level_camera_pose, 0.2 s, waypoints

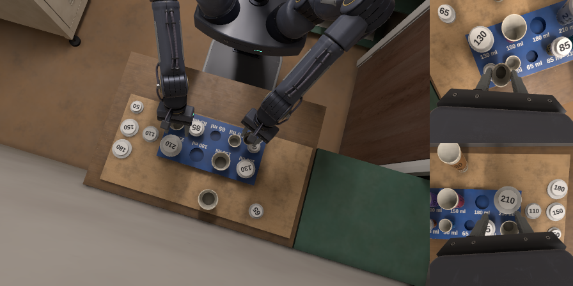R -129 968 191, -8 91 -41, -98 0 18, 59. L 126 984 170, -22 94 -25, -76 0 65, 42. Base. Camera 1119, 0 99 15, 100 0 0
R468742298492591459402500518059 L531746292478594475424500565042 B500500500

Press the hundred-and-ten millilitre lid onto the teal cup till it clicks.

R445747300491592461402500520059 L513746296472594479438499578041
